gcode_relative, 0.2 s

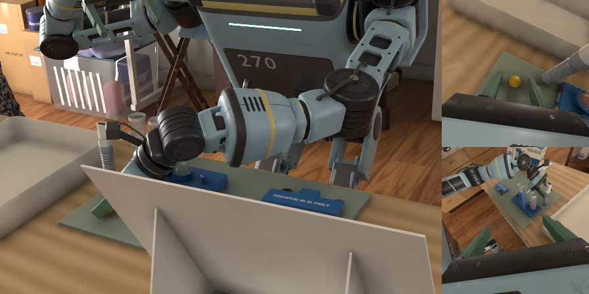R 363 -213 258, 40 69 -60, 85 -52 -2, 110. L 671 -77 32, 16 -71 -69, -98 -21 0, 52. Camera 1549 676 657, -78 -46 -42, -48 88 -6

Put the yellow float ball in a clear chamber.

T2 G91 G1 X0.1 Y-1.7 Z-2.3
